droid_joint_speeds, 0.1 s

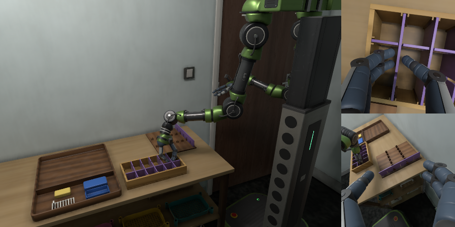R joints -16 -6 112 -104 93 -136, 433 85 1081, 38 79 -48, 84 -51 -19, 90, tips 0 -54 145, 12 53 147, -12 53 147. L joints 47 4 79 -40 -67 -144, 278 582 834, -41 -1 -91, 14 99 -8, 12, tips 0 16 146, 12 -15 147, -12 -13 146. Torso joints 749. Base. Camera -676 1205 1592, 77 -51 -39, -56 -83 -2

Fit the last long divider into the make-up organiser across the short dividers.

[0.00, 0.00, 0.00, 0.00, 0.00, 0.00, 0.28, 0.000, 0.000, 0.000, 0.000, 0.000, 0.000, 0.000, 0.000, 0.000, -0.11, -0.06, 0.43, 0.06, -0.36, -0.16, 0.90, 0.000, 0.000, 0.000, 0.000, 0.000, 0.000, 0.000, 0.000, 0.000, 0.000, 0.000, 0.000, 0.00]
